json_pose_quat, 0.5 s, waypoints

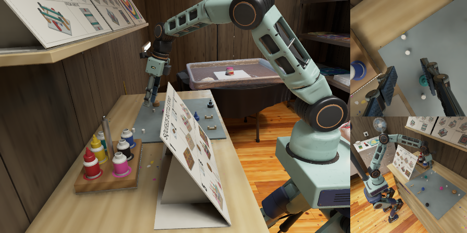R 572 -286 1017, 32 -5 -95, -30 -95 -5, 48. Base. Camera 432 651 1342, 4 -92 -40, -100 -1 -7
{"arm": {"position": [0.572, -0.286, 1.017], "rotation": [0.002, 0.975, -0.152, 0.164], "gripper": 0.048}, "base": [0.000, 0.000, 0.000]}

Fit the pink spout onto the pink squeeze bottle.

{"arm": {"position": [0.529, -0.459, 0.959], "rotation": [0.049, 0.941, -0.285, 0.176]}}
